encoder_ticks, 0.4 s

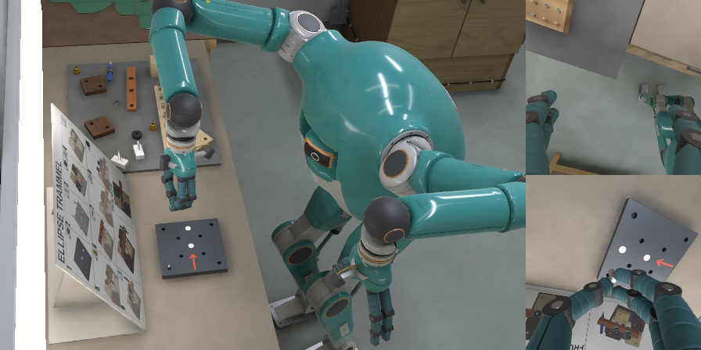R joints 129 50 -88 102 99 -69 -19, 510 2 87, 15 18 -97, -16 97 16, 0, tips 0 -9 145, 12 9 147, -12 5 145. L joints 68 132 -30 106 -53 95 -77, 353 463 239, 0 0 -100, 0 -100 0, 126, tips 0 75 145, 12 -74 147, -12 -74 147. Torso joints 377. Base. Camera 929 986 1339, -37 -57 -73, -89 46 9
3511,2617,1046,3211,3172,1261,1833,0,0,-9,145,12,9,147,-12,5,145,2822,3553,1705,3260,1445,3128,1167,126,0,75,145,12,-74,147,-12,-74,147,377,0,0,2048

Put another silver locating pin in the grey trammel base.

3515,2454,1044,3030,3177,1268,1815,0,0,-5,143,12,4,145,-12,5,145,2823,3554,1707,3258,1447,3130,1167,126,0,75,145,12,-74,147,-12,-74,147,375,0,0,2048
